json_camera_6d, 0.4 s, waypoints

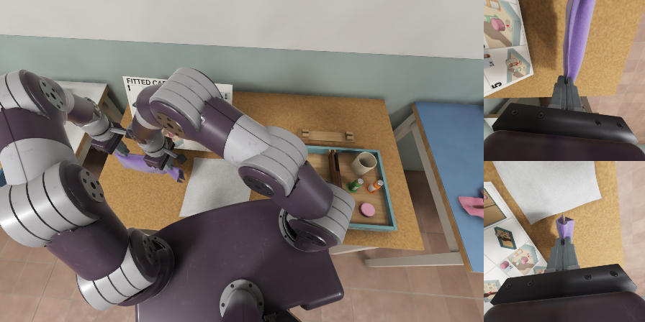R -253 15 769, -2 43 90, -29 86 -42, 5. L -423 -34 792, 0 43 90, -29 86 -42, 4. Base. Camera 879, 0 -44 -90
{"right": {"position": [-0.253, 0.015, 0.769], "rotation": [0.956, 0.270, -0.111, -0.291, 0.861, -0.418], "gripper": 0.005}, "left": {"position": [-0.423, -0.034, 0.792], "rotation": [0.957, 0.262, -0.121, -0.289, 0.862, -0.417], "gripper": 0.004}, "base": [0.000, 0.000, 0.000]}

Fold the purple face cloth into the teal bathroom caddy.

{"right": {"position": [-0.176, 0.000, 0.758], "rotation": [0.881, 0.427, -0.202, -0.473, 0.791, -0.388], "gripper": 0.000}, "left": {"position": [-0.332, -0.076, 0.795], "rotation": [0.883, 0.422, -0.204, -0.469, 0.794, -0.386], "gripper": 0.000}, "base": [0.000, 0.000, 0.000]}
